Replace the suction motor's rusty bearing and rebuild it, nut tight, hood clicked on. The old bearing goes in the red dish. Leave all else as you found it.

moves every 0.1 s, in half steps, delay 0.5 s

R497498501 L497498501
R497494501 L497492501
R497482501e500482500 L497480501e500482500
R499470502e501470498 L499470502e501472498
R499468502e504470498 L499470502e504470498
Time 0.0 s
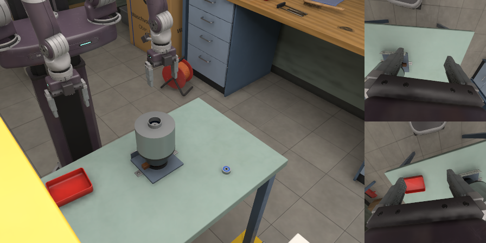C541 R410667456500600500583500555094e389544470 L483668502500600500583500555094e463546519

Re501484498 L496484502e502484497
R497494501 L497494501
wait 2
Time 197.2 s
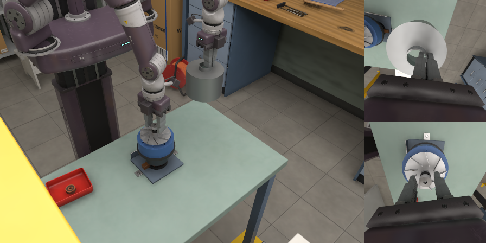C541 R480676445500600500581500441040e449557456 L525645492500600500577500564008e492531515

R440498462500462500500 L434498433
R437498462502462501506 L421498423
R437498462502462501500 L418496417
R437500462500460500506 L418496417
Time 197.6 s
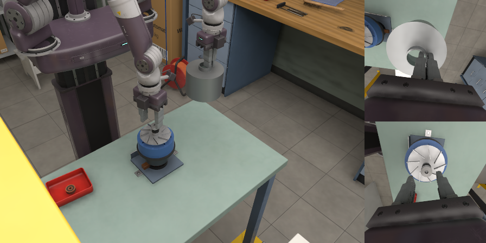C541 R477669443500600500585500447049e445551455 L525645492500600500577500564008e492531515

R440498462500460500500 L420498418
R439498464499462502506 L420498418
R440498462499462502500 L421496417
R439500464499462502506 L421498420
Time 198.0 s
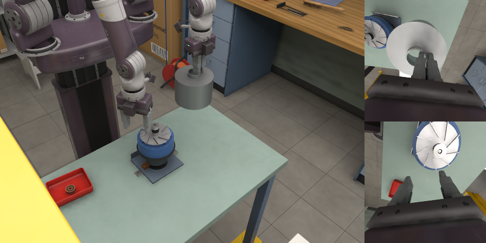C541 R465669435501600500596500471061e439548449 L513645480501600501577499564008e486531509

R439500464500460500500 L437504436
R440498462500460500506 L454512455
R442498463500462500500 L475534476
R442498463499462502505 L489556491
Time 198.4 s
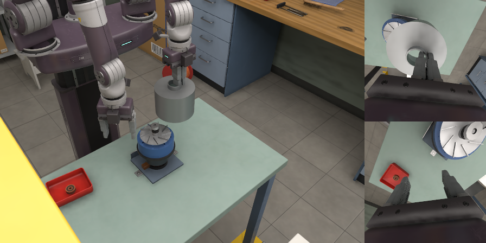C541 R453669427500600501600500500073e432547442 L497645462501600500577499564008e479533500

R442498463499460502500 L497558500
R443498465499462502504 L500546503
R451498471499468502500 L500524503
R461498478499476502500
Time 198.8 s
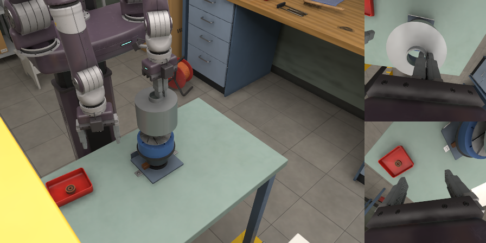C541 R440669419501600501596499528085e424546436 L484647449500600500577499564008e473536492

R478498489500486500500
hold
hold
hold
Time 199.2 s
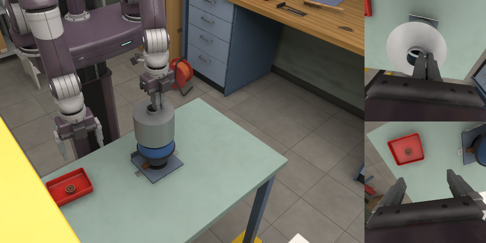C541 R429669412500600501586499551094e416546430 L482657447500600500577500564008e473543485

hold
hold
R503498503 L502498504
hold
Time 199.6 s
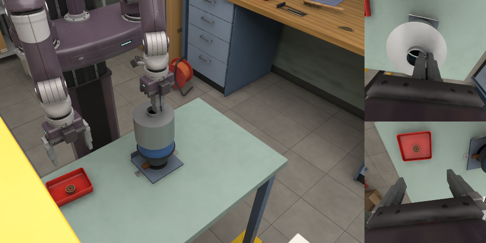C541 R423669408500600501578499563094e412546428 L482659447500600500577500564008e474544485

R502498504
hold
hold
hold
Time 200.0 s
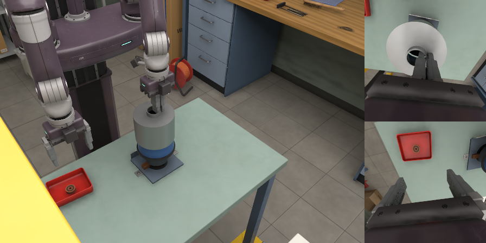C541 R423669408500600501578499563094e412546428 L482659447500600500577500564008e474544485

L499500504
L499502504
L499504504
L500506503
L500506503
L500506503
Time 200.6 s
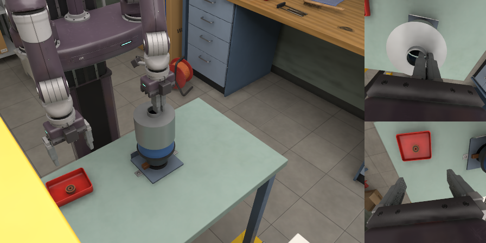C541 R423669408500600501578499563094e413546428 L483659447500600500577500564008e474544485

hold
hold
hold
L499518502
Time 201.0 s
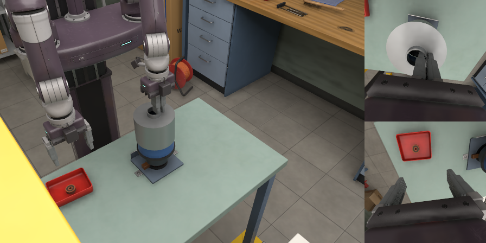C541 R423669408500600501578499563094e413546428 L483660447500600500577500564008e474545484

L499538502
L500542503
L500532503
L499522504
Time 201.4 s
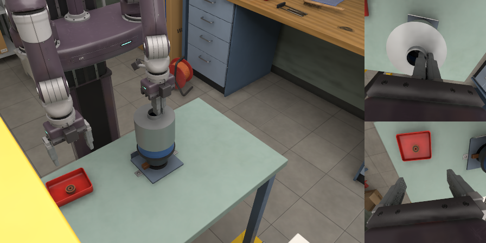C541 R423669408500600501578499563094e413546428 L483662447500600500577500564008e474546484

L499516504
L499516504
L499522504
hold
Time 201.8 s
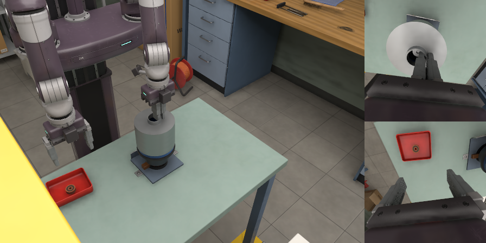C541 R423669408500600501578499563094e413546428 L483668447500600500577500564008e475550481

hold
hold
hold
L499508504
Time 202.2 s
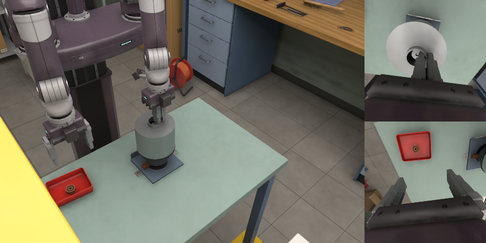C541 R423669408500600501578499563094e413546428 L483671447500600499577500564008e475552479

L499498504
L499496504
L499494504
hold
hold
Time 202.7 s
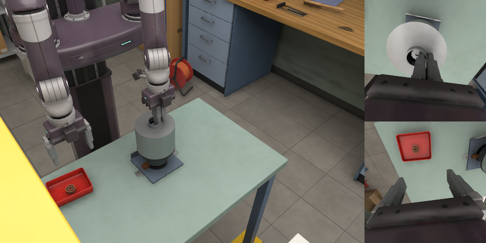C541 R423669408500600501578499563094e413546428 L483671447500600499577500564008e475553479

L499496504500500500500
hold
hold
hold
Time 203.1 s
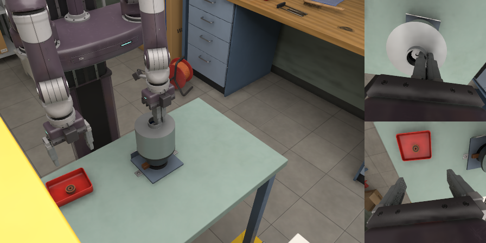C541 R423669408500600501578499563094e413546428 L483671447500600499577500564008e475552480

L499498504500500500513
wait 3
L502498501
L502478501
L500454503500500500506
L502436513
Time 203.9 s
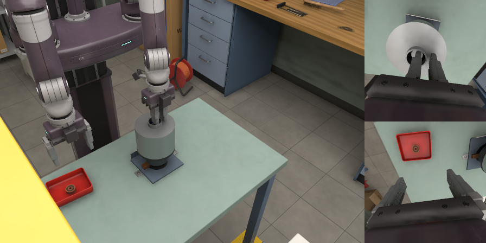C541 R423669408500600501578499563094e413546428 L483671447500600499577500564021e475552480

L511432528500500500519
L524444552
L534462577503500500519
L543476592
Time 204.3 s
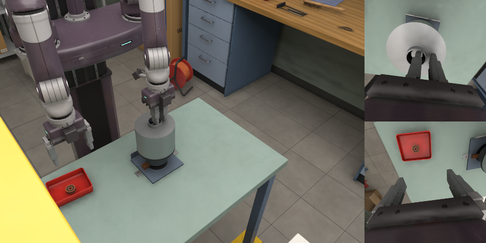C541 R423669408500600501578499563094e413546428 L483669447500600499577500564021e475551480

L545480596502500501519
L543480597
L542482596501500498510
L535484582
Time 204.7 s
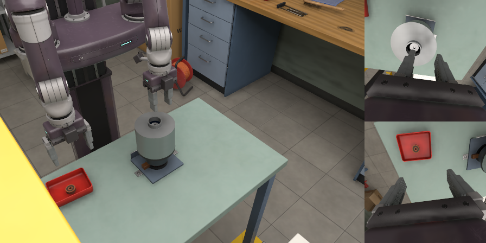C541 R423669408500600501578499563094e413546428 L485657453500600499577501564046e475541489

L529488564
L517492538
L506498518
hold
